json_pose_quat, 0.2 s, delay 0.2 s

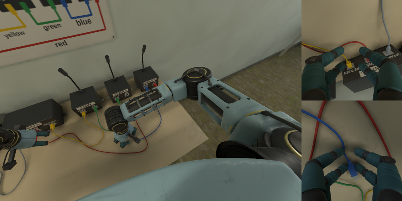R 314 46 14, 0 1 -100, -64 77 0, 17, tips 19 -21 129, 19 13 127, -19 14 128, -19 -15 128. L 393 407 87, 30 15 -94, 12 97 20, 28, tips 19 22 131, 19 -22 131, -19 -22 131, -19 22 131. Base. Head -17 55. Camera 122 -19 580, 55 -17 -82, -29 -96 0
{"right": {"position": [0.314, 0.046, 0.014], "rotation": [0.001, -0.337, 0.941, 0.003], "gripper": 0.017, "thumb": [0.019, -0.021, 0.129], "index": [0.019, 0.013, 0.127], "middle": [-0.019, 0.014, 0.128], "ring": [-0.019, -0.015, 0.128]}, "left": {"position": [0.393, 0.407, 0.087], "rotation": [0.147, 0.075, 0.982, 0.090], "gripper": 0.028, "thumb": [0.019, 0.022, 0.131], "index": [0.019, -0.022, 0.131], "middle": [-0.019, -0.022, 0.131], "ring": [-0.019, 0.022, 0.131]}, "base": [0.000, 0.000, 0.000], "head": [-0.298, 0.961]}

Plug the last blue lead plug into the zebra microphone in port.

{"right": {"gripper": 0.043, "thumb": [0.018, -0.030, 0.131], "index": [0.019, 0.029, 0.131], "middle": [-0.019, 0.031, 0.132], "ring": [-0.019, -0.031, 0.132]}}
